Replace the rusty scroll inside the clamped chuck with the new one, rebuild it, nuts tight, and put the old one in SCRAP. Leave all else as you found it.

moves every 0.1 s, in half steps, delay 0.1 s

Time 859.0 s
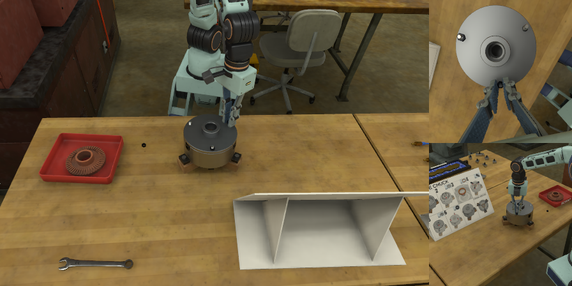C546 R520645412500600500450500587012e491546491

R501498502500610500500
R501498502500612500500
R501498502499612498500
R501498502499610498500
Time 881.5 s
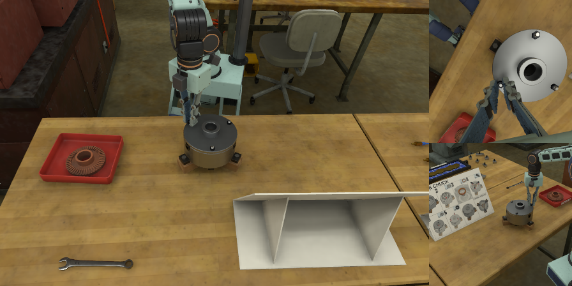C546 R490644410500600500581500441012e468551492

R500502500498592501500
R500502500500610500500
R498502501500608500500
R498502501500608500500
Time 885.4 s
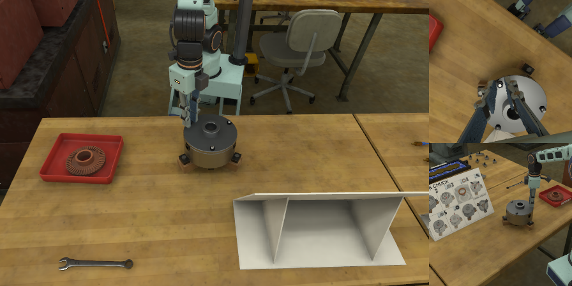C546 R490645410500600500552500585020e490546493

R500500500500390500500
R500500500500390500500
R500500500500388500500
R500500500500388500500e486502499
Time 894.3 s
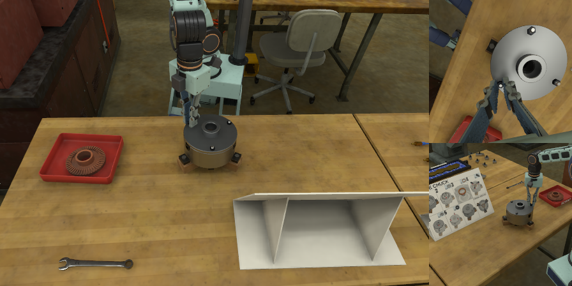C546 R490645410500600500560500420012e473549492

R500500500500610500500
R498500501500612500500
R498500501500610500500
R500500503500610500500
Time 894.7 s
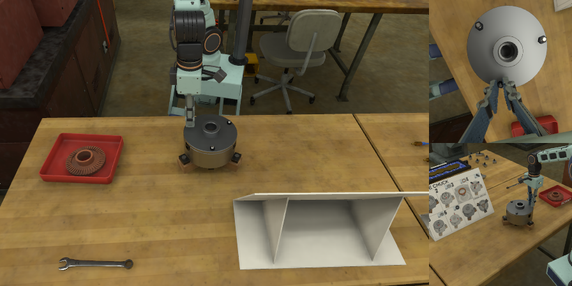C546 R490645410500600500492500400012e479548493

R500500503500612500500
R500500503500612500500
R500500503502610499500
R500500503502612499500
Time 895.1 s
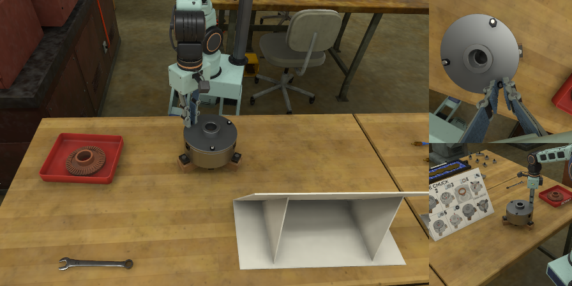C546 R490645410500600499421499439012e484546493

R500500503502612499500
R500500503502612499500e504500499
R501500504502610499500
R501500504502610499500
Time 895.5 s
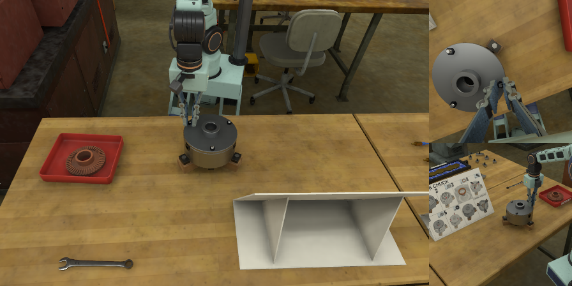C546 R490645410500600499404500528012e487546493

R503500503502610499500
R503498503502610499500
R503498503502610499500
R503498503500610500500
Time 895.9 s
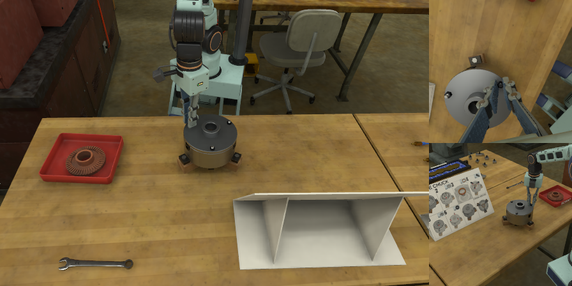C546 R490645410500600500447500585012e488546493

R503498503500612500500
R503498503502612499500
R501498502500610497500
R503498500500610500500
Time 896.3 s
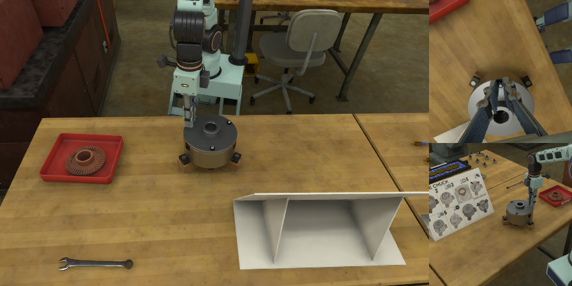C546 R490645410500600500528500596012e490546493

R503498500500610500500
R503498500500610500500
R503498500500602500510e498500501
R503498500500566500508
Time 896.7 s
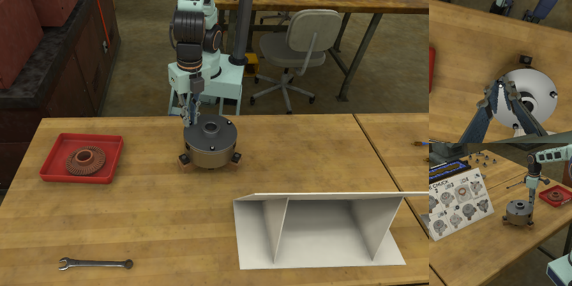C546 R490645410500600500589500545012e491546493

R501498502499528498500
R500500500
hold
hold
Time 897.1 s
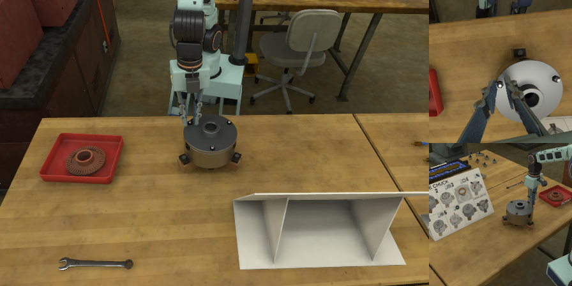C546 R490645410500600500597500525020e491546493

hold
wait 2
R500500500501454502500
R500500500501408502500
R500500500500392500500
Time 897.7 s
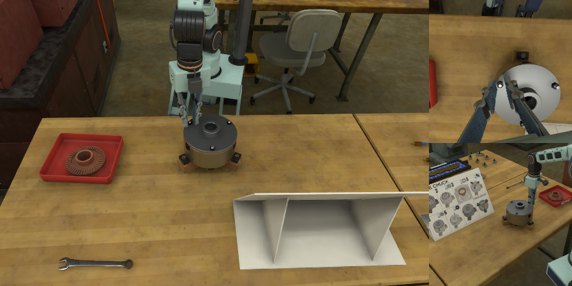C546 R490645410500600500583500556020e491546493

R500500500500390500500
R500500500500390500500
R500500500500390500500
R500500500500390500500
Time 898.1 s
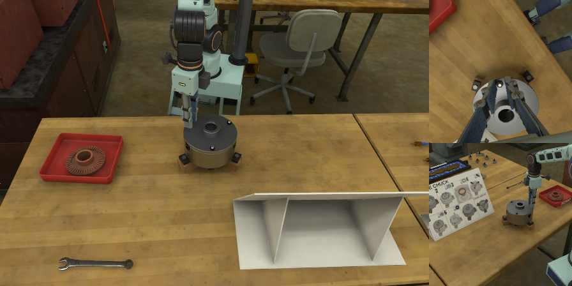C546 R490645410500600500525500597020e490546493

R500500500500390500500
R500500500500390500500e486500499
R500500500500390500500
R498500501500390500500
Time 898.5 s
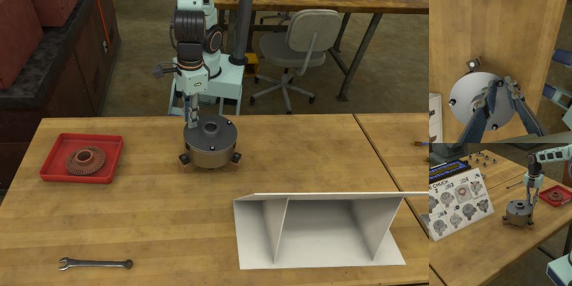C546 R490645410500600500437500578020e488546493

R500500500500392500500
R500500500501390502500
R500500500501390502500
R500500500500390500500
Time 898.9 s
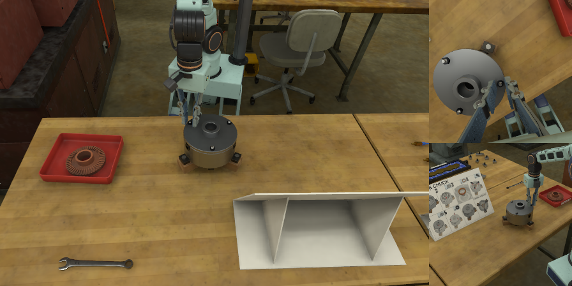C546 R490645410500600500402500517020e487546493

R500500500500388500500e484502500
R500500500500388500500
R500500500500392500500
R500500500500390500500
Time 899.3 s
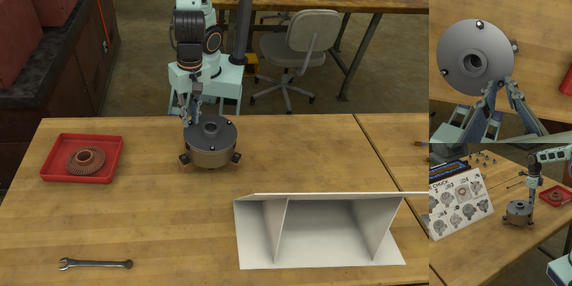C546 R490645410500600500421500439020e484546493

R500500500500390500500
R500500500500390500500e476506499
R500500500500390500500
R500500500500390500500
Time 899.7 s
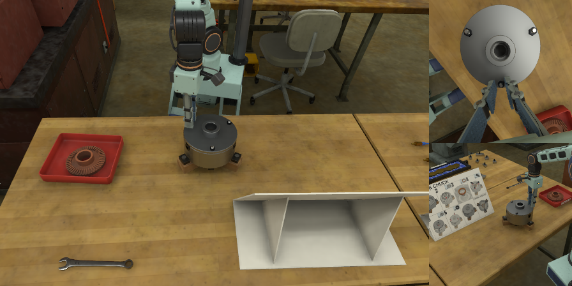C546 R490645410500600500491500400020e480547493

R500500500500390500500
R500500500500392500500
R500500500500400500487e462512495
R500500500500438500500
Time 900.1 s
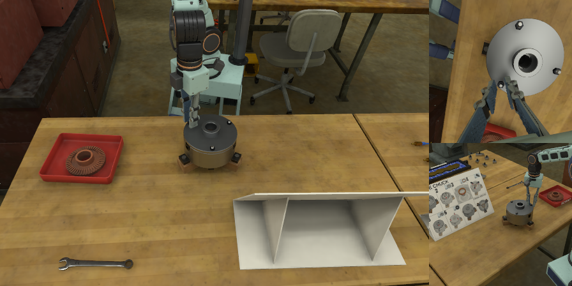C546 R490645410500600500567500426020e474549492

R498500501500488500500
R500500500500544500500
R500500500500588500500
R500500500500608500500
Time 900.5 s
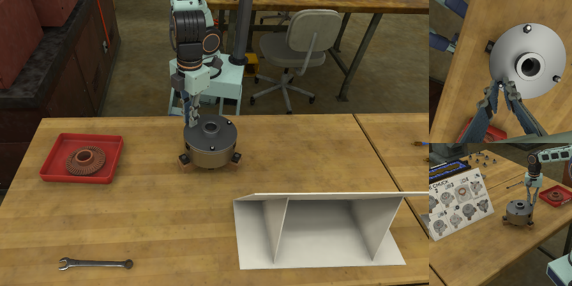C546 R490645410500600500563500422012e472549492

R498500501500610500500
R498500501500610500500
R498500501501608502500
R498500501501610502500
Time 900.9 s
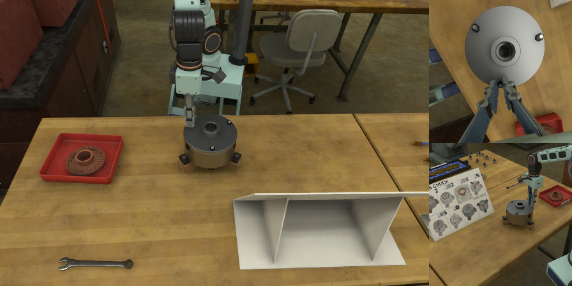C546 R490645410501600500486500401012e480547493

R500500503501610502500
R500500503500608500500
R500500503500610500500
R500500503500608500500
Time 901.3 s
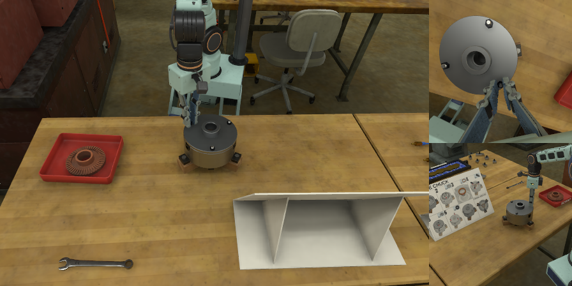C546 R490645409500600499412500452012e485546493

R500500503502610499500e504500499
R501500504502610499500
R501500504502608499500
R501500504502608499500
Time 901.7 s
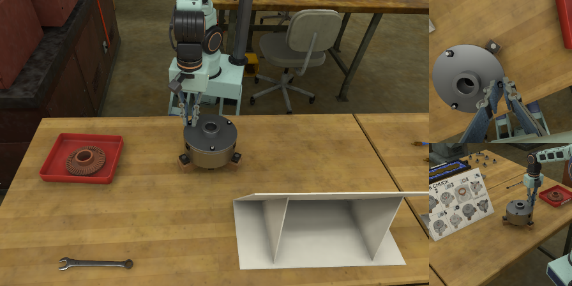C546 R490645409500600500402500522012e486546493

R501500504502610499500
R503500503500610500500
R503500503500608500500
R503500503502608499500
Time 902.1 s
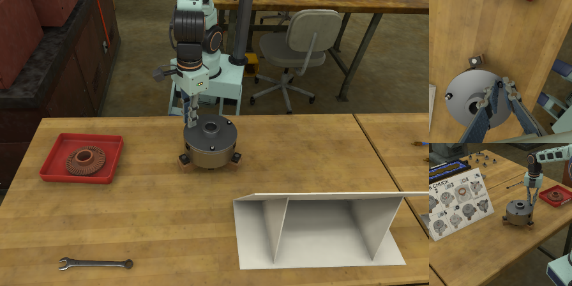C546 R490645410499600500458500591012e489546493

R503500503500610497500
R504500502499610498500
R504500502500608500500
R504500502502608499500
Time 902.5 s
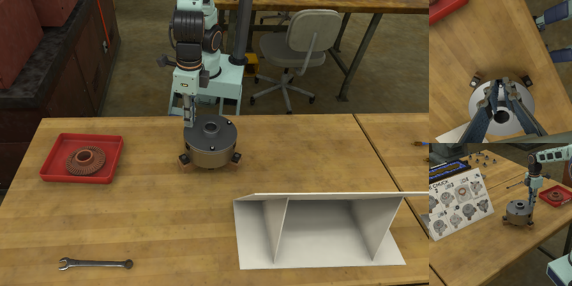C546 R490645410500600500539500592012e491546493

R503500500502608499500
R503500500500610500500e497500500
R503500500500602500510
R503500500499566498508
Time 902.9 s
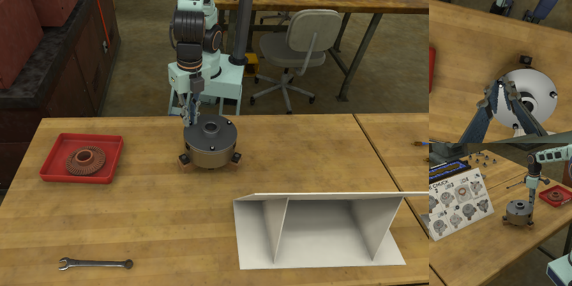C546 R490645410500600500589500545012e491546493

R502500499500526500500
R500500500500506500500
hold
hold
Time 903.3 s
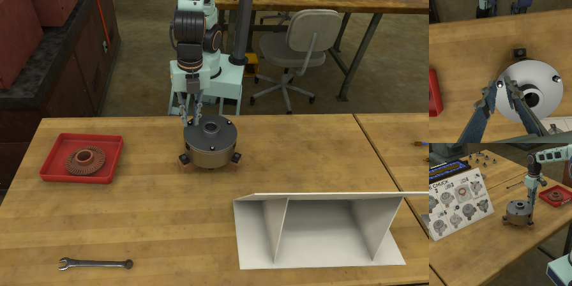C546 R490645410500600500597500525020e491546493

hold
hold
R500500500500456500500
R500500500500414500500
R500500500500396500500
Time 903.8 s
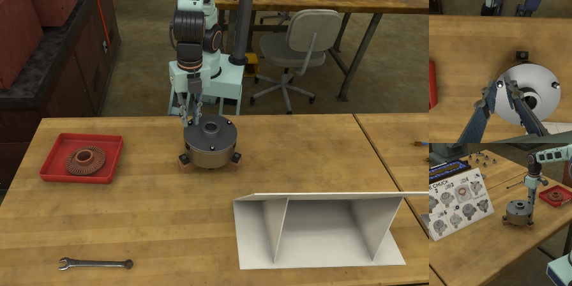C546 R490645410500600500584500554020e491546493

R500500500500396500500
R500500500500396500500
R500500500500396500500
R500500500500396500500
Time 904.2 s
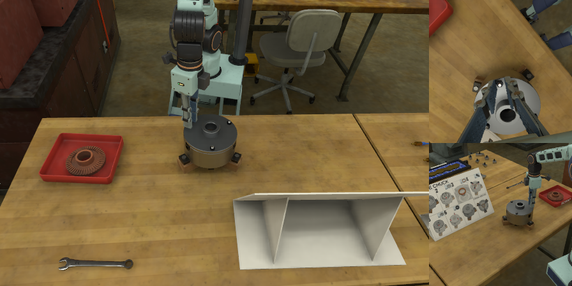C546 R490645410500600500531500595020e490546493

R500500500500398500500
R500500500500396500500
R500500500500396500500
R500500500498398501500e487500500
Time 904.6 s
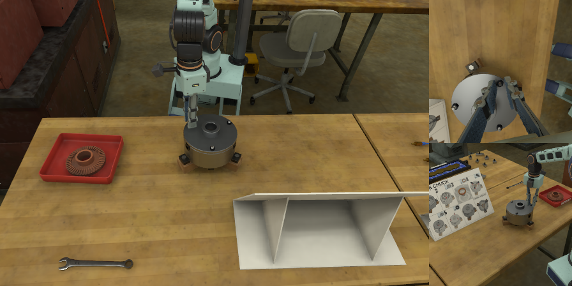C546 R490645410500600500447500585020e489546493

R500500500498396501500
R498500501500398500500
R500500500501396502500
R500500500501396502500
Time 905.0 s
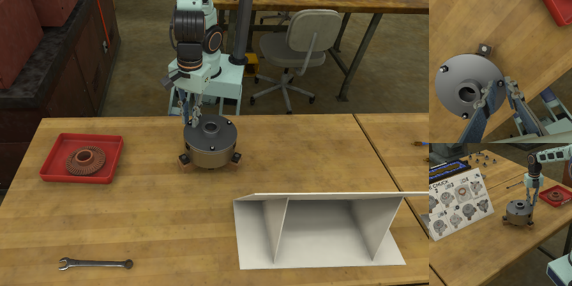C546 R490645410500600500405500533020e487546493

R500500500500396500500
R500500500500398500500
R500500500500396500500
R500500500500396500500e483504499
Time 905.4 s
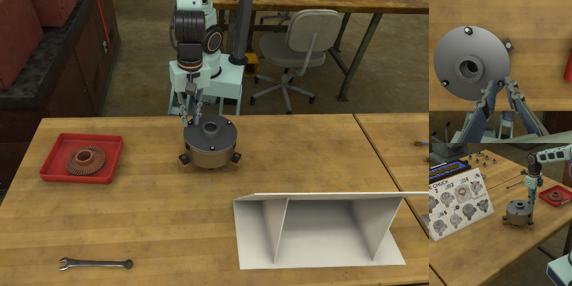C546 R490645410500600500410500456020e485546493

R500500500500396500500
R498500501500396500500
R500500500501398502500
R500500500501398502500
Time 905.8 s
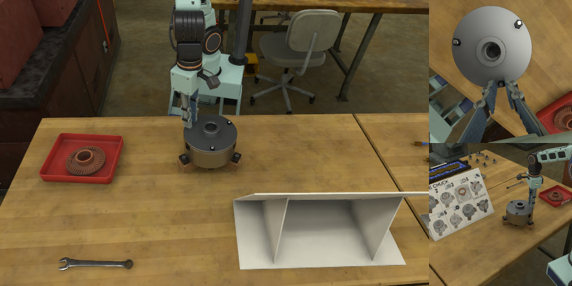C546 R490645410500600500467500406020e482547493

R500500500500396500500e475506498
R500500500500396500500
R500500500500398500500
R502500499500396500500
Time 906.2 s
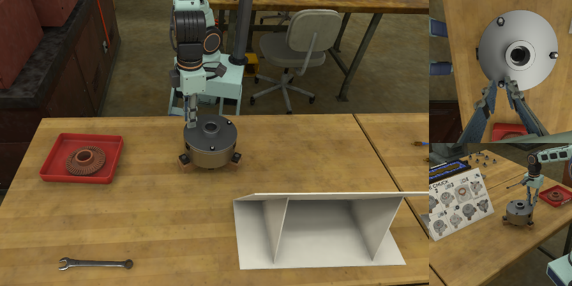C546 R490645410500600500543500410020e477548493

R500500500500404500480
R498500501500442500500e475510498
R500500500500482500500
R500500500500500500500
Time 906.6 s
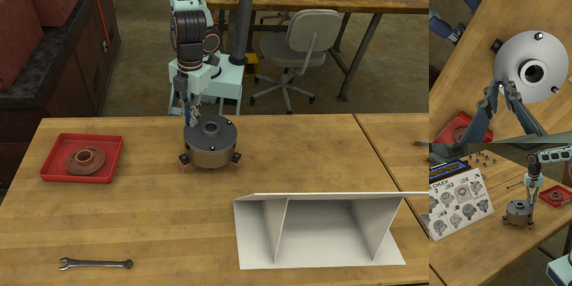C546 R490645410500600500584500446013e471550492

hold
hold
hold
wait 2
R500500500500508500500
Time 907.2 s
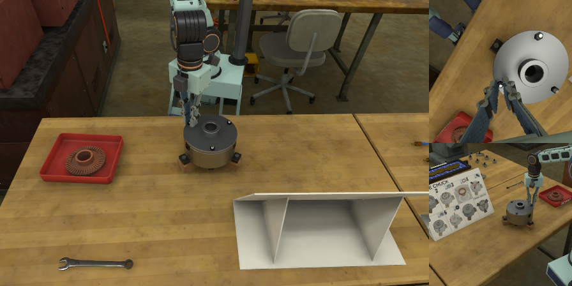C546 R490645410500600500583500445012e471550492

R500500500500544500500
R500500500500584500500
R500500500500602500500
R498500501500606500500
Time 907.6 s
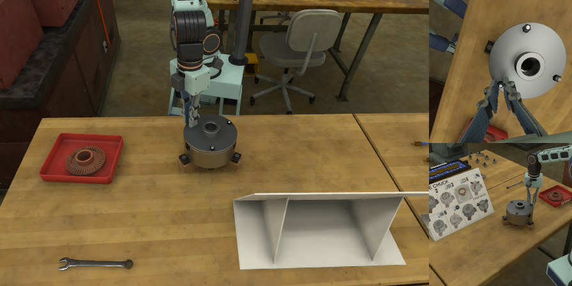C546 R490645410500600500561500421012e475549492

R498500501500606500500
R498500501500604500500
R498500501500606500500
R498500501500606500500
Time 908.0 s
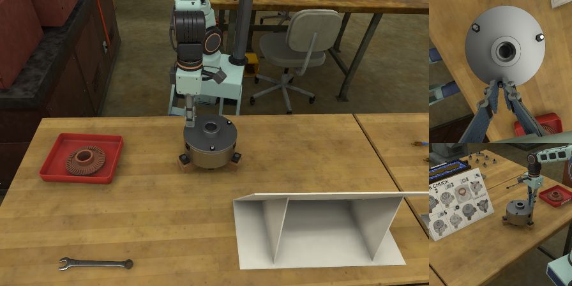C546 R491645410500600500487500401012e481547493

R500500503500606500500
R500500503500606500500
R500500503500604500500
R500500503502604499500
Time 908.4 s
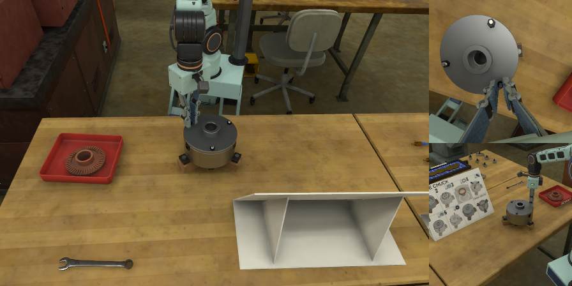C546 R490645409500600499420500441012e485547493

R500500503502604499500
R501500504502606499500e503498500
R501500504500608500500
R501500504502606499500
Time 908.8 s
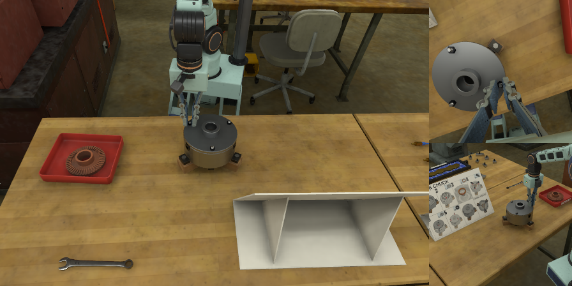C546 R490645409500600499401500515012e487546493

R501500504502604499500
R503500503502604499500
R503500503500606500500
R503500503500602500500
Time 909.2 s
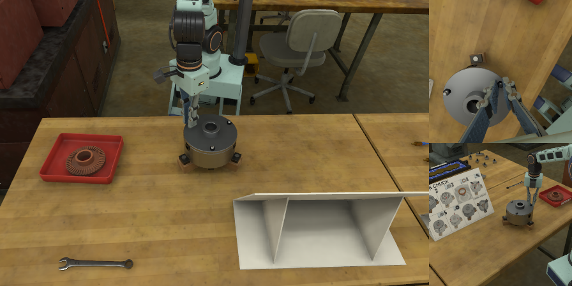C546 R490645410500600500442500581012e488546493

R503500503502580499500
R504500502502554499500
R504500502500542500500
R504500502500542500500
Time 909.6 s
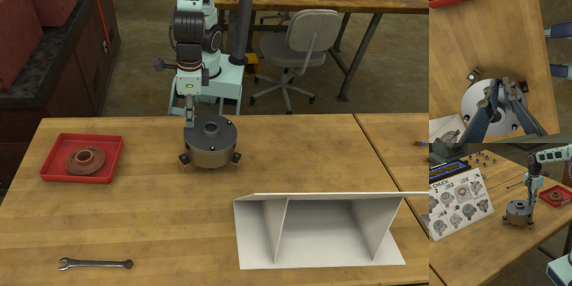C546 R490645410500600500502500600012e490546493

R504500502500540500500
R504500502499540498500
R504500502500542497500
R503500500502540499500
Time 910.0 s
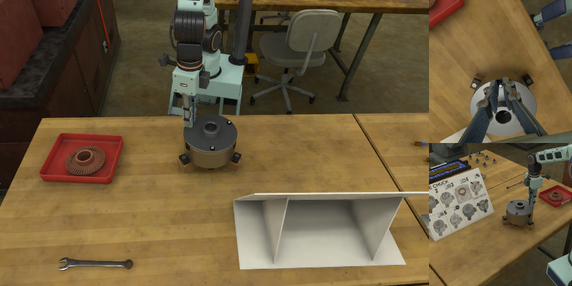C546 R490645410500600499532501595012e490546493

R500500500500490500500
hold
hold
hold
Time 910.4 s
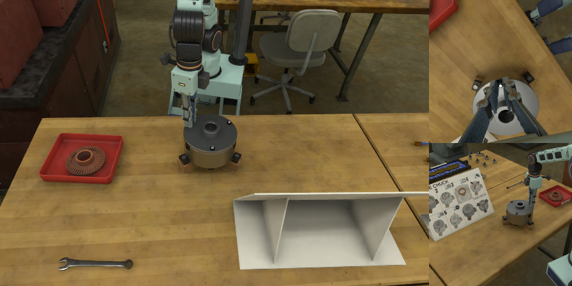C546 R490645410500600499533501594012e491546493

hold
R500500500500500500512
hold
hold
hold
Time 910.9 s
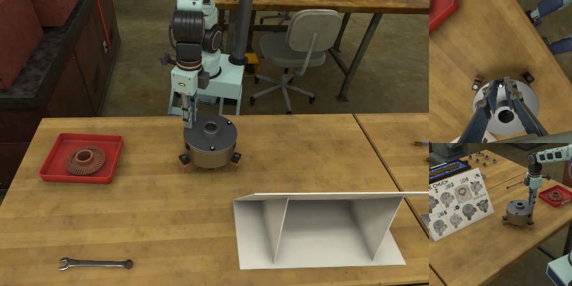C546 R490645410500600499533501594022e490546493

hold
hold
R500476500500494500500
R498452494500482500504
R492440475498454501500
